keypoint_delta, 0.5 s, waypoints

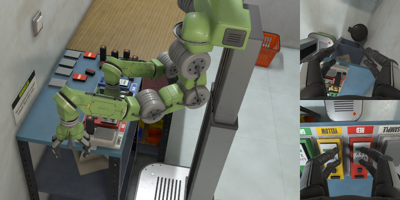R -71 1173 1200, -1 100 0, -14 0 -99, 50, tips 18 -34 146, 18 32 145, -18 32 146, -18 -34 146. L -191 1061 872, 0 100 0, -99 0 -13, 76, tips 18 46 146, 18 -46 147, -18 -46 147, -18 46 147. Base. Camera 1226, 6 67 74, 100 -9 0

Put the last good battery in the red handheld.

R498491501504499505503500496t500500501i500502501m500501501r500501501 L497501499496501500505500502i500499500m500499500r500500500 B500500500
